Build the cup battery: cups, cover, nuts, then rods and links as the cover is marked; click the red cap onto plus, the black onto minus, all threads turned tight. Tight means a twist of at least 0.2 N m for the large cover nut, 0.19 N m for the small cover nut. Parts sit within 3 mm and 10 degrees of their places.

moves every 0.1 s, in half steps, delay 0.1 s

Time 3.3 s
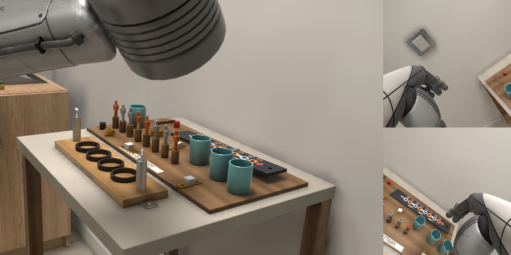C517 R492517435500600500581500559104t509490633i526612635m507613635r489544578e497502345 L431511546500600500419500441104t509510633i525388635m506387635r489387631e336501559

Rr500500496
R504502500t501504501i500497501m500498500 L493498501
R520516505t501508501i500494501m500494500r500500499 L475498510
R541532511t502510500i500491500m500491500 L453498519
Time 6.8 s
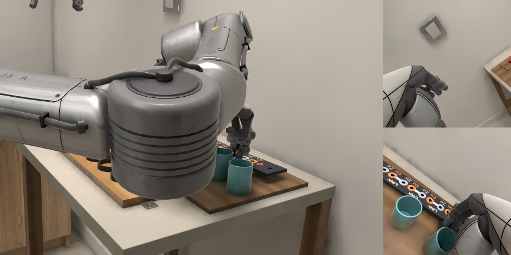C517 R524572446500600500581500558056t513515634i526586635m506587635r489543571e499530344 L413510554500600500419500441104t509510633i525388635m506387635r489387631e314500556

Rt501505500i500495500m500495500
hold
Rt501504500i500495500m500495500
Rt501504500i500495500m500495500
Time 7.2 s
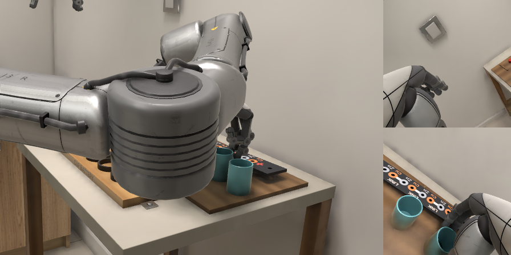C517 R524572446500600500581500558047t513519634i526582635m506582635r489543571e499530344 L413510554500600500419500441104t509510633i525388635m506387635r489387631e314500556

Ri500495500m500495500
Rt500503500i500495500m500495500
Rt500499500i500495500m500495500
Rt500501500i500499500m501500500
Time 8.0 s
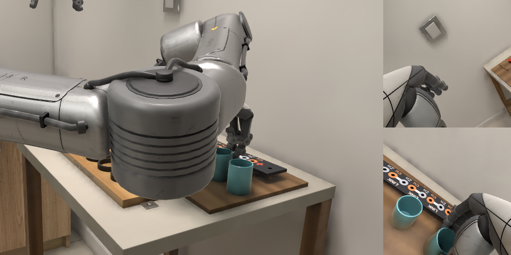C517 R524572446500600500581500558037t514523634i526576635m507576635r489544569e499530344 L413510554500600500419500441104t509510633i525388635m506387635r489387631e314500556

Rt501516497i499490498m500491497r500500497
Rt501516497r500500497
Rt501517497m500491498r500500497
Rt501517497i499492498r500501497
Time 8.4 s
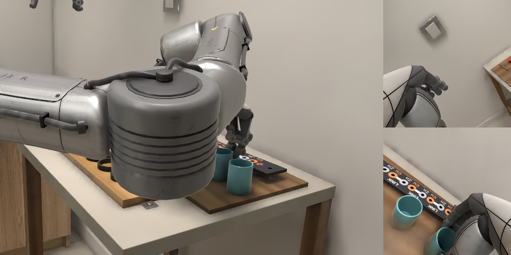C517 R524572446500600500581500558036t514523634i526575635m507576635r489544565e499530344 L413510554500600500419500441104t509510633i525388635m506387635r489387631e314500556

R498496499t501517496r500501497
R498492499t501517496r500501497
R496486498t501517496r500501498
R481476493499502502500t501517496
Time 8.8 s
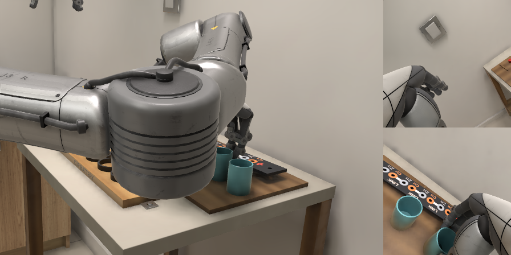C517 R524571446500600500581500558036t514523634i526575635m507576635r489545562e499530344 L413510554500600500419500441104t509510633i525388635m506387635r489387631e314500556

R459468489498502504500t501517496r500502499
R427468485497500505500t501517496
R401476479495500506500t501517496
R388486475495500506500t502517496
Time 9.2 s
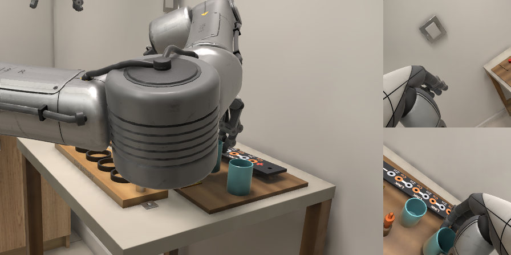C517 R513566444497600499582503558036t514523634i526575635m507576635r489547560e499526343 L413510554500600500419500441104t509510633i525388635m506387635r489387631e314500556

R386490474494500508500t502517496
R388494475494500508500t502517496
R393498477494500508500t502517496
R413500482495498506500t502517496
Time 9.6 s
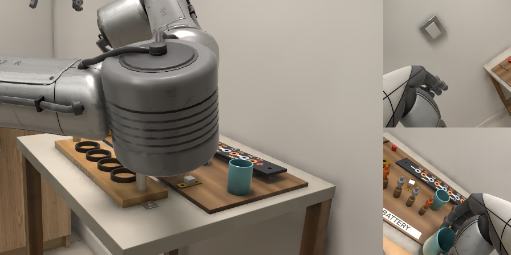C517 R491564438493600495582508557036t514523634i526575635m507576635r489547560e499524344 L413510554500600500419500441104t509510633i525388635m506387635r489387631e314500556

R435500487497498507500t502517496
R466500492497500505500t502517496
R487500496t502517496
Rt502517496
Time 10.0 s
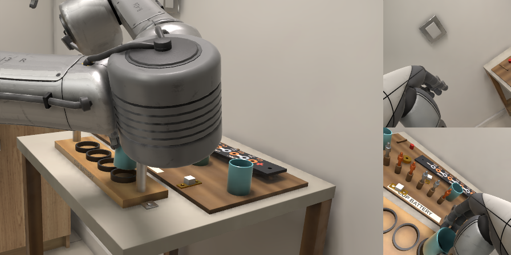C517 R480565436490599493581512557036t514523634i526575635m507576635r489547560e500523346 L413510554500600500419500441104t509510633i525388635m506387635r489387631e314500556

Rt502517497
hold
R497508496499500497500
R497516496500500496500
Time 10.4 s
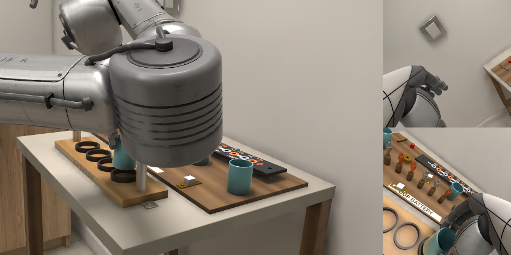C517 R480565436490599493581512557036t514523634i526575635m507576635r489547560e500523347 L413510554500600500419500441104t509510633i525388635m506387635r489387631e314500556

R496520498
R498516499
hold
R501502498
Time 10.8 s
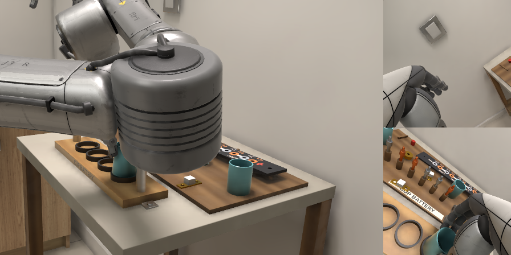C517 R480569436492599493581511557036t514523634i526575635m507576635r489547560e500525347 L413510554500600500419500441104t509510633i525388635m506387635r489387631e314500556

hold
R501498498501500498500
hold
R498498499
R496500498501500498500
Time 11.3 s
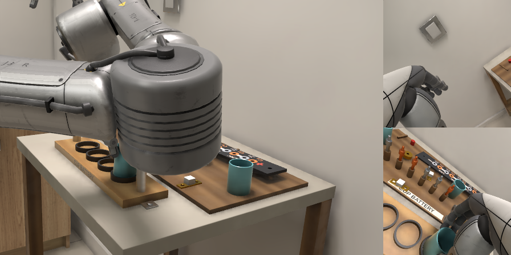C517 R480569436492599493581510557036t514523634i526575635m507576635r489547560e500525347 L413510554500600500419500441104t509510633i525388635m506387635r489387631e314500556

R492504494508500488500
R487506489514500480500t502513498i499494499m499494498
R489504490512500484500t501505500i500498500m500498500
Rt500499500i500501500m500501500
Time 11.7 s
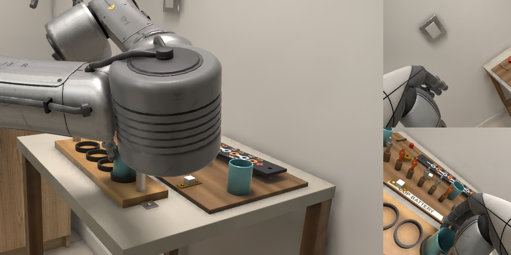C517 R479570435501600499582499558037t514523634i526575635m507576635r489547560e500525345 L413510554500600500419500441104t509510633i525388635m506387635r489387631e314500556

hold
Ri500501500m500501500
Rt500500499i500501500m500501500
Rt500498500i500503500m500503500
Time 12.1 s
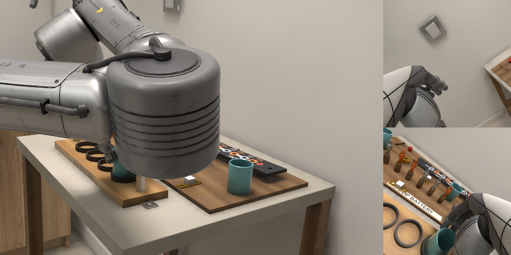C517 R479570435502600500582498558040t514521634i527577635m507577636r489547560e500525345 L413510554500600500419500441104t509510633i525388635m506387635r489387631e314500556

Rt499493500i500507500m500508500r500499503
R498498499t499494500i499507500r500497506
Rt500497500i499505500r500497507
Rr500498507
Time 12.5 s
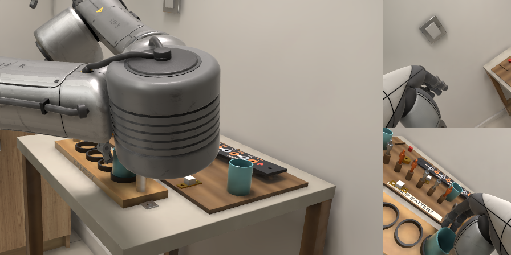C517 R479570435502600500582498558053t513515634i526584635m507585636r489545565e500525345 L413510554500600500419500441104t509510633i525388635m506387635r489387631e314500556

Rt500501500
Rr500500503
hold
hold
R499484497
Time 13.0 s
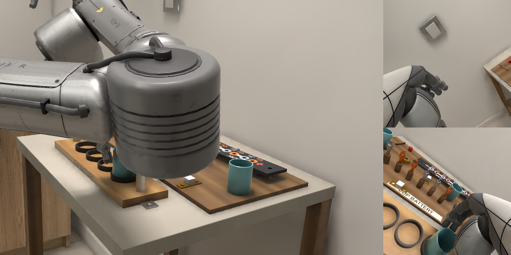C517 R479570435502600500582498558053t513516634i526585635m507586636r489543571e500525345 L413510554500600500419500441104t509510633i525388635m506387635r489387631e314500556

R500468500
R514458511
R533462525t500499500i500501500m500501499
R558470546499500502500
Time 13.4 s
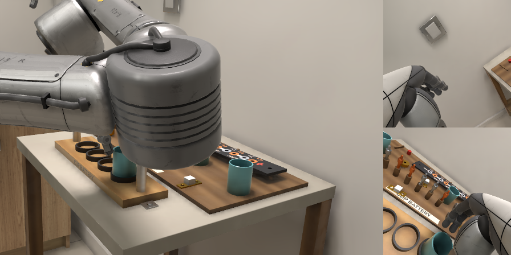C517 R480564437502600500582498558053t513516634i526585635m507586636r489543571e500522346 L413510554500600500419500441104t509510633i525388635m506387635r489387631e314500556

R575478561i500501500m500501500
R589486569
R590492570502500501500
R589498569
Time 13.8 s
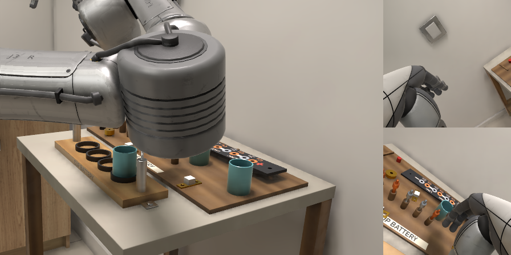C517 R496560450501600499582500558055t513515634i526586635m507587635r489543571e502523354 L413510554500600500419500441104t509510633i525388635m506387635r489387631e314500556

R583504567e511526552
R566510552e505522545
R547514536e504516529
R523510516e503508512
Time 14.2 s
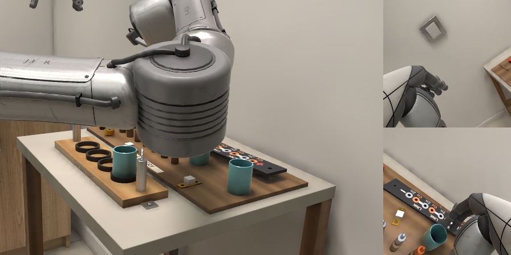C517 R511561462499600499582501558055t513515634i526586635m507587635r489543571e503527363 L413510554500600500419500441104t509510633i525388635m506387635r489387631e314500556

R507504503503500499500e501508503
Re500506500
hold
hold
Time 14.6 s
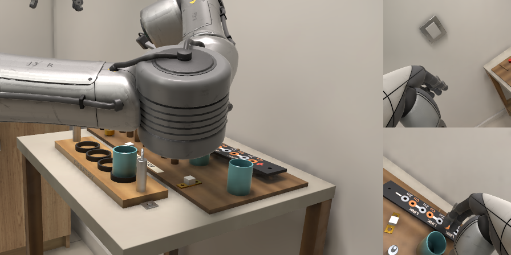C517 R513562464500600500582500558055t513515634i526586635m507587635r489543571e503527363 L413510554500600500419500441104t509510633i525388635m506387635r489387631e314500556

hold
hold
R500510504
R502522510
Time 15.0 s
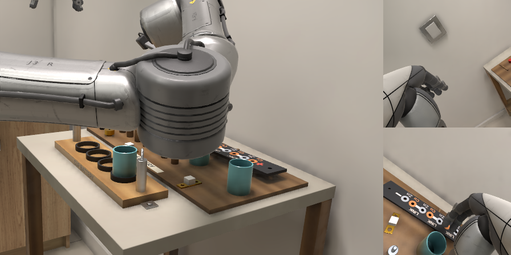C517 R513563464500600500582500558055t513515634i526586635m507587635r489543571e503528363 L413510554500600500419500441104t509510633i525388635m506387635r489387631e314500556

R503530508
R503530504
R501530498
R499526497
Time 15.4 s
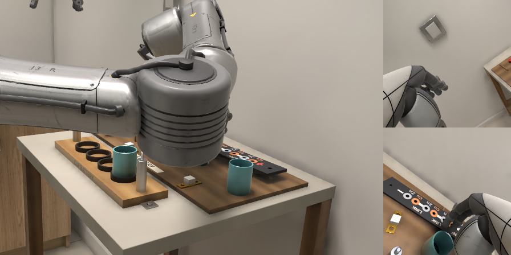C517 R514569466500600500582500558055t513515634i526586635m507587635r489543571e503531364 L413510554500600500419500441104t509510633i525388635m506387635r489387631e314500556

R499518497
hold
hold
Rt500502500i500498500m500498500
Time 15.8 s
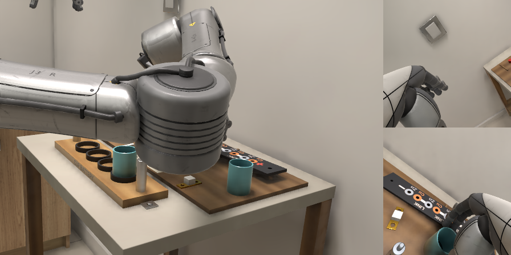C517 R514572465500600500582500558055t513515634i526586635m507587635r489543571e503532364 L413510554500600500419500441104t509510633i525388635m506387635r489387631e314500556

Rt501505500i500495500m500495500
Ri500495500m500495500
Rt501504500i500495500m500495500
Rt501504500i500495500m500495500
Ri500495500m500495500
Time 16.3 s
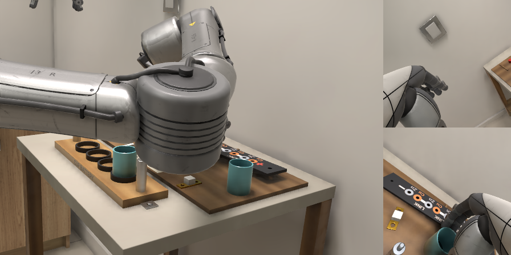C517 R514572465500600500582500558043t514520634i526580635m507580635r489543571e503532364 L413510554500600500419500441104t509510633i525388635m506387635r489387631e314500556

Rt500503500i500495500m500495500
Rt500499500i500499500m500499500
Rt500507499i500498499m500498499r500500499
Rt501514498i499495499m500495498r500500497
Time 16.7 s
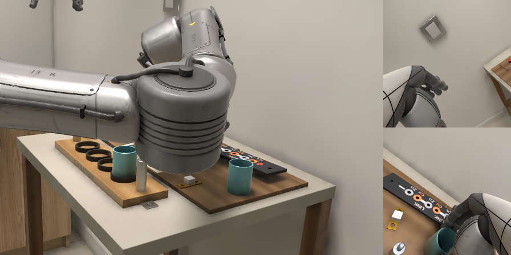C517 R514572465500600500582500558040t514521634i526577635m507577636r489543571e503532364 L413510554500600500419500441104t509510633i525388635m506387635r489387631e314500556

Rt501518496i499492498m500492497
Rt501516497r500500497
Rt501517496i499490498m499491497r500500497
Rt501514497i499492498m499492498r500500497
